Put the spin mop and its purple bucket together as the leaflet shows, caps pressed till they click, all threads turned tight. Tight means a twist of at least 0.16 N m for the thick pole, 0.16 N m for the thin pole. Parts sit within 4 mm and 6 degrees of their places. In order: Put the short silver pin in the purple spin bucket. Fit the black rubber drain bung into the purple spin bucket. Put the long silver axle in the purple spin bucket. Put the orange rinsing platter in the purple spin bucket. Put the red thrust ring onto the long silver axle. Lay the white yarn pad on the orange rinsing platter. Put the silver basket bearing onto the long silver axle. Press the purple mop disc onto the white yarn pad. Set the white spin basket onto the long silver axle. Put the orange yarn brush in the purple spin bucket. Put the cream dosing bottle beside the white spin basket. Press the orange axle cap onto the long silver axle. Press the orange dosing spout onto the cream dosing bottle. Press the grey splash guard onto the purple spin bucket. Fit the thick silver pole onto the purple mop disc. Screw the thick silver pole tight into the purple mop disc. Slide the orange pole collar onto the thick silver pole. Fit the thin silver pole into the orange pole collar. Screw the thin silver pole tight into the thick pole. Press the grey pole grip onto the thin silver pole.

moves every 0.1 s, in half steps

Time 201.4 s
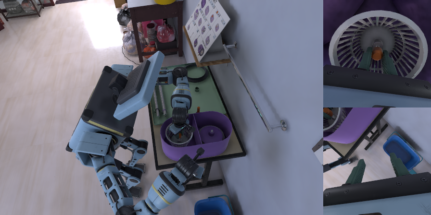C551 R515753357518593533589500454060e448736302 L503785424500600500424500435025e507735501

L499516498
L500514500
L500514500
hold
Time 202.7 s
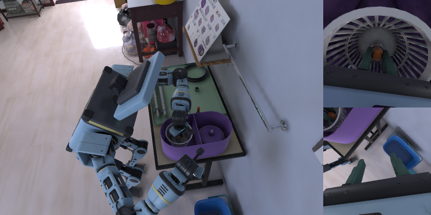C551 R515752357518593533589500454060e448737302 L502790424500600500424500435025e508737501

L500528500
hold
hold
hold
L500512503
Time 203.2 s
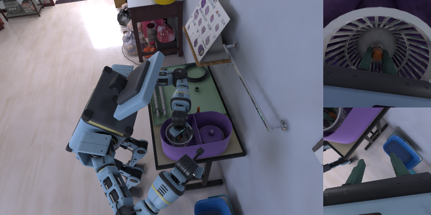C551 R515753357518593533589500454060e448737302 L502791424501600500424500435025e508738501

L501502502501500502513
L500500500
L500498500
L500498500
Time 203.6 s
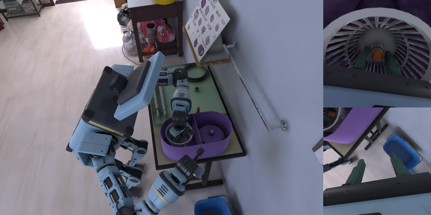C551 R515753357517593533589500454060e448737302 L503791424500600500424500435038e508738501

L500492500
L500462500
L500426500
L501404504
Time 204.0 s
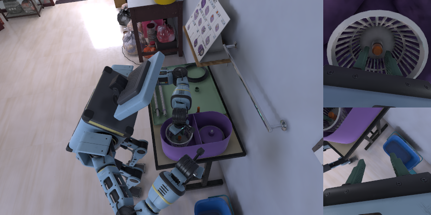C551 R515753357517593533589500454060e448737302 L503782424500600500424500435038e508734501

L502400512e497442505
L501410536e495448531
L499426564500500500509e492462559
Re500498500 L498442585e485460581
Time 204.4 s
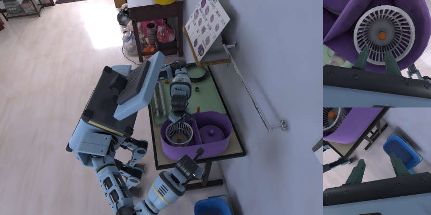C551 R515753357517593533589500454060e448737302 L502763432500600500424500434043e506723508

L498456593e476458593
L497472599498504501500e472480600
L494490602498506504500e468508605
L495500603497506505500e461518603
